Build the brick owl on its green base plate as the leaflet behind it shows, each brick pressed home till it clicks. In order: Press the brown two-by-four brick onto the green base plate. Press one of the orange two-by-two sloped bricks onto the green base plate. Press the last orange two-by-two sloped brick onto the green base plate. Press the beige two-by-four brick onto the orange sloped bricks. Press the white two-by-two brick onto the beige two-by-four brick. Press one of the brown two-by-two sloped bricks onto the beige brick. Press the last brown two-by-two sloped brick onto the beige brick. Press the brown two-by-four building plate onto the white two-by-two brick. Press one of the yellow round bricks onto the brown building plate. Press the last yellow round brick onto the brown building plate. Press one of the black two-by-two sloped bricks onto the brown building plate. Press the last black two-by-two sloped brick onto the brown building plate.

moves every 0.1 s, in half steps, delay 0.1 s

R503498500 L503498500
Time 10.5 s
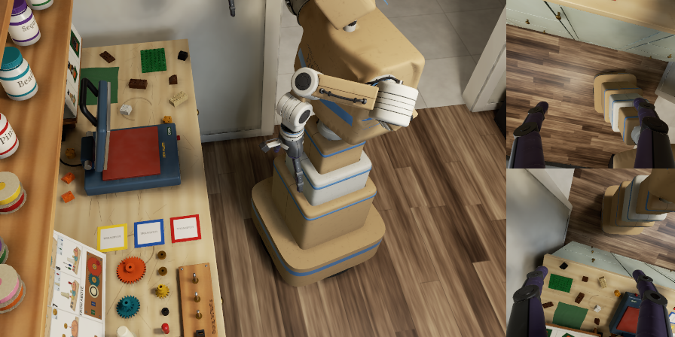C553 R479760623500600500540500408126t500426646i500574647e524695655 L527783462500600500460500592126t500575646i500426647e581704449

B502502505
B506506517
B511512534
B516518549
B520523560
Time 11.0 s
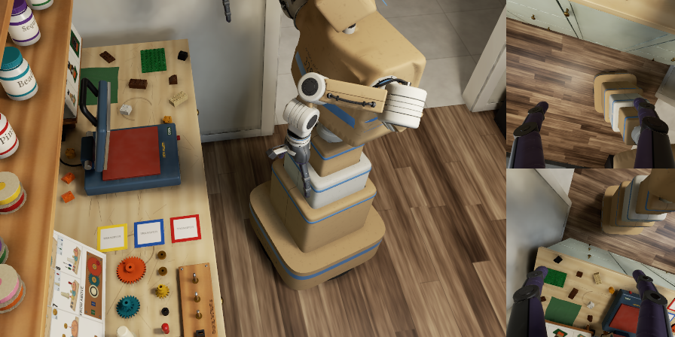C553 R471760608500600500548500412126t500426646i500574647e514695643 L534783452500600500452500588126t500575646i500426647e589704443

B522526568
B522527571
B521525567
B519522560
B515517546
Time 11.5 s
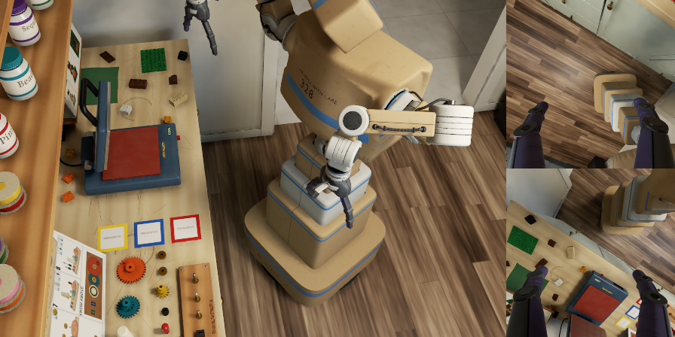C553 R460759564500600500567500426126t500426646i500574647e493695610 L557783428500600500433500574126t500575646i500426647e613704433

B511512532
hold
hold
hold
hold
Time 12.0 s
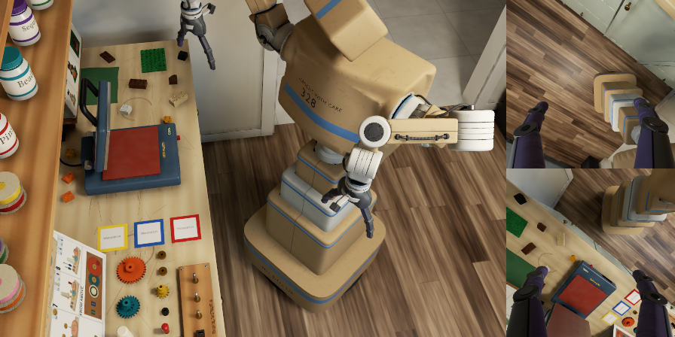C553 R459760554500600500571500430126t500426646i500574647e489695601 L564782424500600500429500570126t500575646i500426647e619704431

hold
hold
hold
hold
R493506508500490500500t500505500i500494500
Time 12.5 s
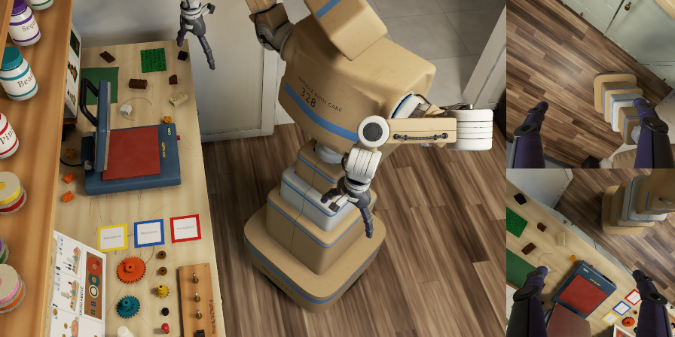C553 R459760554500600500571500430126t500426646i500574647e489695601 L563783423500600500429500570126t500575646i500426647e618704431

R482518516500480500500t500512500i500488500e498502504
R467532527500468500500i500489500
R457542537500458500500t500510499i500490499
R451550541498450501500t500507500i500489500
R445554543498446501500t500506500i500489500
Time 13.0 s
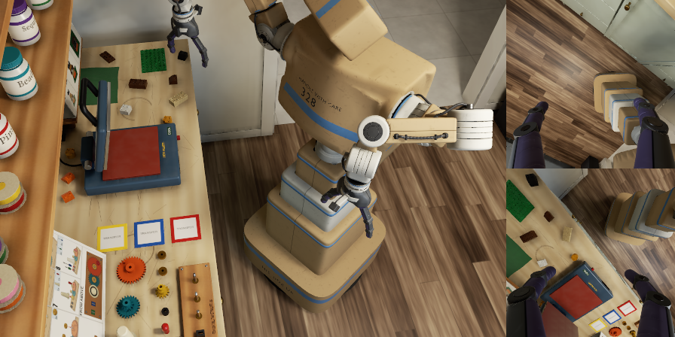C553 R449769561501600500589499455101t500441646i500558647e485698604 L563783423500600500429500570126t500575646i500426647e618704431

R443556545500442503500t500505500i500488500
R445556543501442502500t500506500i500489500
R446556545501442502500t500507500i500489500
R445554543500444503500t500508500i500488500
R442554546500442503500t500508500i500488500e466532505
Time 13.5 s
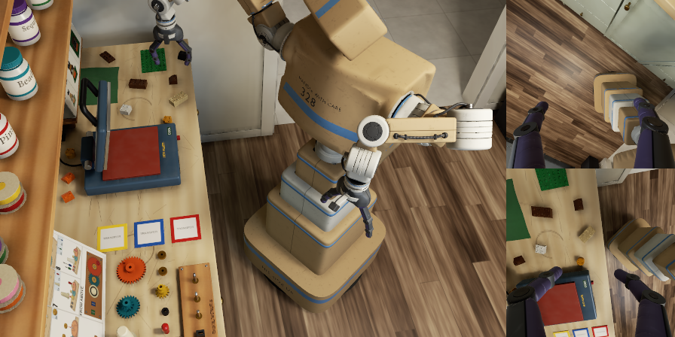C553 R434784572501600500600499506074t500450646i500541647e477705607 L563783423500600500429500570126t500575646i500426647e618704431

R442556546500442503500t500508500i500495500
R443556545500442503500t500508500i500495500
R445554543500442503500t500508500i500497500
R445554543501444504500t500502500i500495499
R443554545501442504500t500512498i500479495
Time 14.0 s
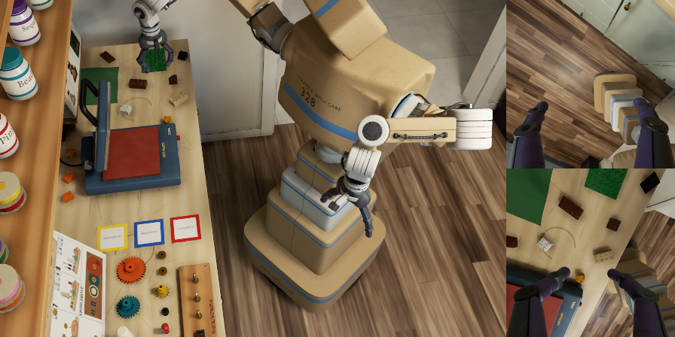C553 R419800584501600500583499555054t500462646i500533647e468713605 L563783423500600500429500570126t500575646i500426647e618704431

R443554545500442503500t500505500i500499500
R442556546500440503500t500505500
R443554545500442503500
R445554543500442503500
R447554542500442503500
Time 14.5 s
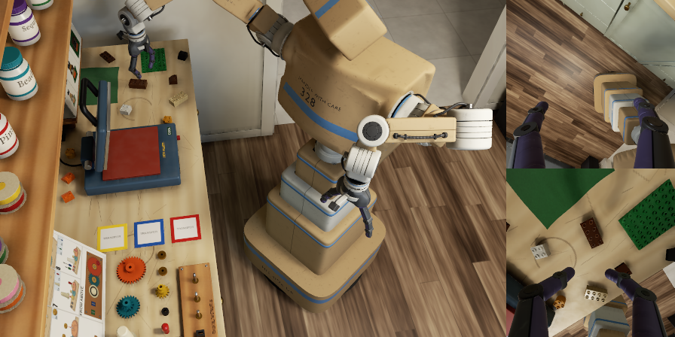C553 R403815595501600500544499590046t500468646i500531647e458723599 L563783423500600500429500570126t500575646i500426647e619704431

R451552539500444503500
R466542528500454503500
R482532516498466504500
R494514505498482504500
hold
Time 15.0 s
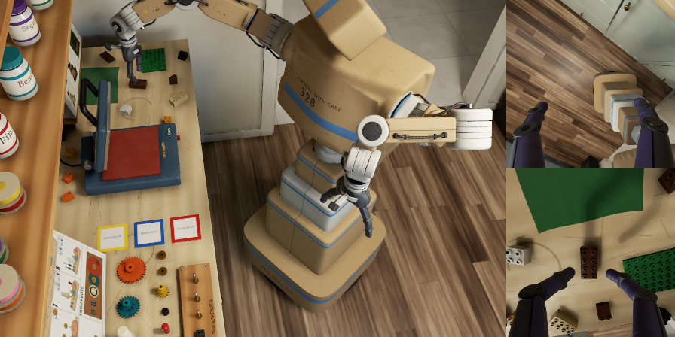C553 R395826602501600500509500600047t500468646i500531647e453734596 L563783424500600500429500570126t500575646i500426647e619704431

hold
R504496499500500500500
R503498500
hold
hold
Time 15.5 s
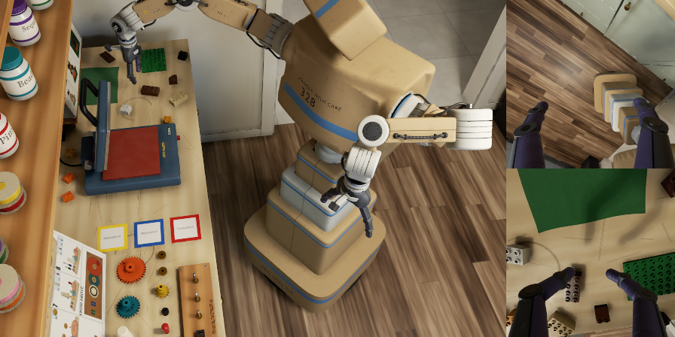C553 R395826602501600500509500600047t500468646i500531647e453734596 L563783423500600500429500570126t500575646i500426647e619704431

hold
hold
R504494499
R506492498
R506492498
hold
